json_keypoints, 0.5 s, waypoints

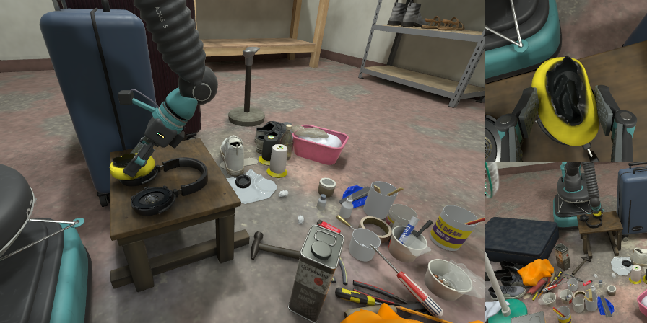R 402 164 269, -65 16 -74, 24 97 0, 60. Camera 420 -386 585, 36 77 -53, 91 -40 3
{"arm": {"points": [479.3, 145.1, 358.1, 391.8, 125.5, 268.8, 411.2, 203.3, 268.7]}}

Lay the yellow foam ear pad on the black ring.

{"arm": {"points": [485.9, 144.6, 356.6, 398.5, 125.1, 267.2, 417.9, 202.7, 267.2]}}
